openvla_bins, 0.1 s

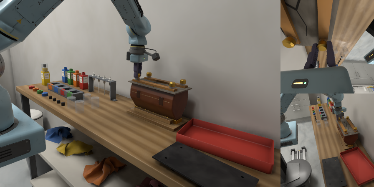R -16 -81 846, -5 96 28, -40 24 -88, 24. Base. Camera 350, 5 -96 -28

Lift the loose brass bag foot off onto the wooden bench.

130 127 128 130 91 117 0 128 128 128
